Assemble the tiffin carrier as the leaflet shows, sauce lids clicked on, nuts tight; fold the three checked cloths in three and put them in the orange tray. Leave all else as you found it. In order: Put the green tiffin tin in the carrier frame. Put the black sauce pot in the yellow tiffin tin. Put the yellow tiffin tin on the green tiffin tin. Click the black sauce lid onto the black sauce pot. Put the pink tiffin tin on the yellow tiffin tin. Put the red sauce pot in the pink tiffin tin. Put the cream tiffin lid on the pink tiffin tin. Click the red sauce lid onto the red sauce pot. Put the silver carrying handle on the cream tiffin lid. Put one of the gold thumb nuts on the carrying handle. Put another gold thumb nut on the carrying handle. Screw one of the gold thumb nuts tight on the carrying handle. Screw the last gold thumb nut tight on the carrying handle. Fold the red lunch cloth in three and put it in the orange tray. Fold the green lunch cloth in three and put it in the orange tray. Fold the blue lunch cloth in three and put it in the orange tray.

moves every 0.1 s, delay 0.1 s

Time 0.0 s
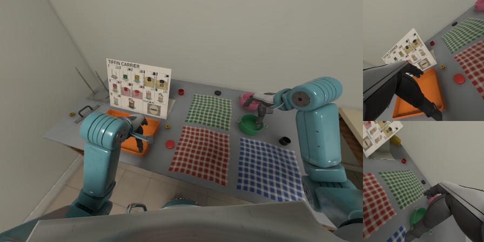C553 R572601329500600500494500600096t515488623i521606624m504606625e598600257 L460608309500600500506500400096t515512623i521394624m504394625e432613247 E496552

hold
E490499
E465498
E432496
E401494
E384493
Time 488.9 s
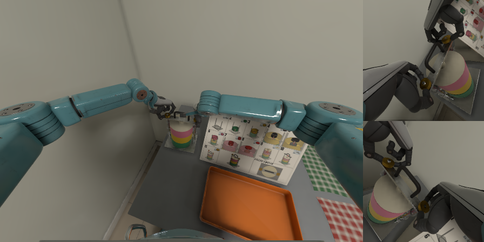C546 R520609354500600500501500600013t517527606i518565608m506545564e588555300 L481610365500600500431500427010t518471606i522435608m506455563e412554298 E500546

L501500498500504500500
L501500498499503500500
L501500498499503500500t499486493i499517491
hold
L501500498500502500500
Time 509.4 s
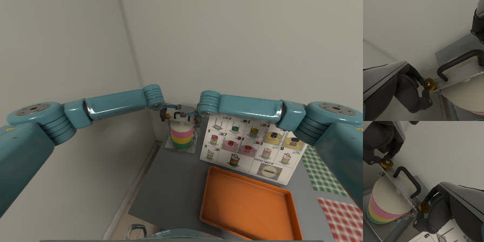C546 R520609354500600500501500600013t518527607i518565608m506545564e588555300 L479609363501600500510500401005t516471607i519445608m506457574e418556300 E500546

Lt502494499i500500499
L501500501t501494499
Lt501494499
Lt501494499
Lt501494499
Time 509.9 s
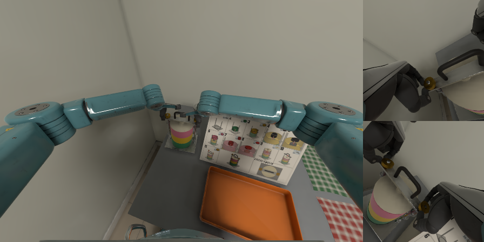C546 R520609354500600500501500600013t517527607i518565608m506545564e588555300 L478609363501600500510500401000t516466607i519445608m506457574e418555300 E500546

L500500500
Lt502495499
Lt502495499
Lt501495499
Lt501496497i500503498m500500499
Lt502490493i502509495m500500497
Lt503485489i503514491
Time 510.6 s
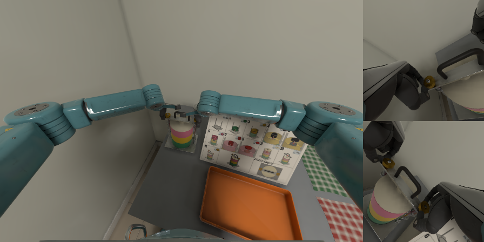C546 R520609354500600500501500600013t517527607i518565608m506545564e588555300 L478609363501600500510500401000t517460607i519445607m506457574e418555300 E500546

Lt503485490i503514491m500500497
Li502513492m500500497
Lm500500497
Lt504486490i503514491m500500497
Lt504485490m500500497
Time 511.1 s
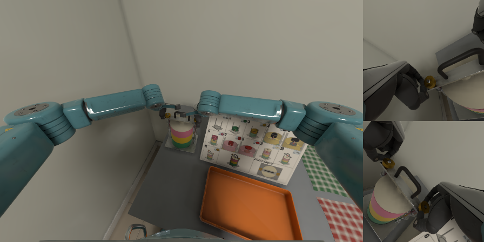C546 R520609354500600500501500600013t517527607i518565608m506545564e588555300 L478609363501600500510500401000t516457605i519448607m507457569e418555300 E500546

L500500500m500500497
Li503514490m500500497
Li503515490m500500497
Lt504484489
Lm500499498
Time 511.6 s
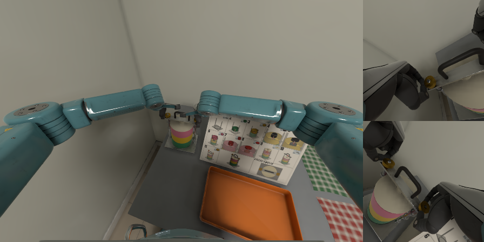C546 R520609354500600500501500600013t517527607i518565608m506545564e588555300 L478609363501600500510500401000t516457606i519449607m507456565e417555300 E500546

hold
Lt504485490i503514490m500499499
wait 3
L500500500500501500500
L500500500500502500500m500500501
L501500500500503500500
L501500500500504500500
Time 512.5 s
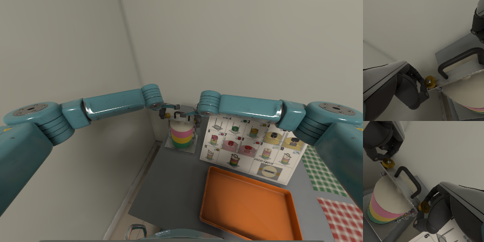C546 R520609354500600500501500600013t517527607i518565608m506545564e588555300 L478609363501600500508500400000t516457606i519449608m507455563e417555300 E500546

L500500500500505500500
L500500500500504500500
L501500500500504500500i503513491
L501500500500504500500
L501500500500504500500t504486491
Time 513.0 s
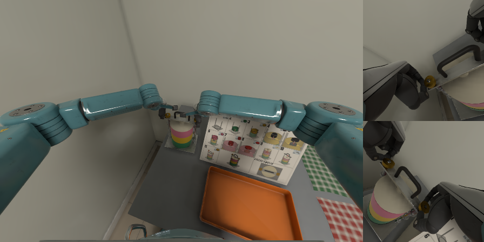C546 R520609354500600500501500600013t517527607i518565608m506545564e588555300 L478609363501600500501500400000t516457606i519449608m507455564e416555299 E500546

L501500500500504500500
L500500500500504500500
L500500499500504500500t504487492i503512492
L501500499500504500500m500500501
L501500500500504500500t503488492
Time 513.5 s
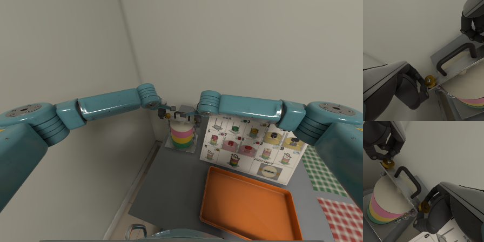C546 R520609354500600500501500600013t517527607i518565608m506545564e588555300 L478609363501600500494500400000t516457607i519449608m507455564e414555299 E500546

L501500500500504500500t503489493i502511493
L501500500500504500500m500500501
L501500500500504500500
L501500500500504500500
L501500499500504500500
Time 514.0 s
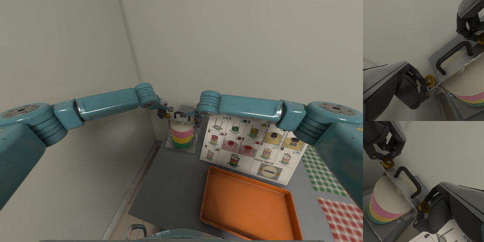C546 R520609354500600500501500600013t517527607i518565608m506545564e588555300 L478609364501600500486500401000t517457607i520449608m507455565e413555298 E500546

L501500499500504500500
L501500500500505500500
L501500500500505500500
L501500500500504500500
L501500500500504500500
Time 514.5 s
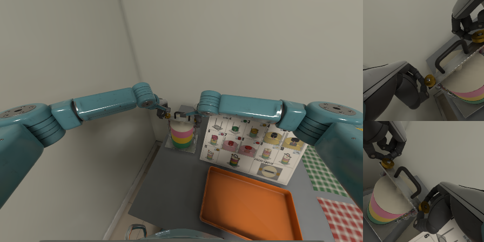C546 R520609354500600500501500600013t517527607i518565608m506545564e588555300 L478609364501600500478500402000t516457607i520449608m507455565e412555298 E500546

L501500500500504500500
L501500500500504500500
L501500500500504500500
L501500499500503500500
hold
